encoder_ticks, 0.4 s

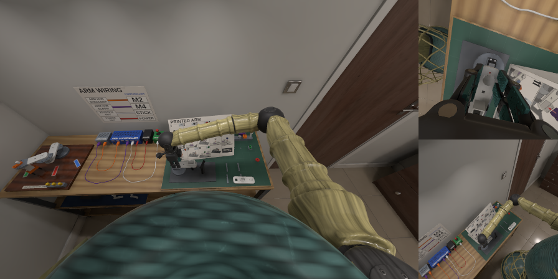R joints 76 5 75 101 73 78 4, 523 236 109, 0 -1 -100, 99 11 0, 32. Torso joints 843. Head 4 52. Camera 125 5 884, 61 4 -79, 7 -100 0
2913,2100,2902,3200,2879,2933,2093,32,843,2091,2645

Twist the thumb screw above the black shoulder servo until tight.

2913,2100,2901,3200,2879,2933,2093,2,843,2093,2645
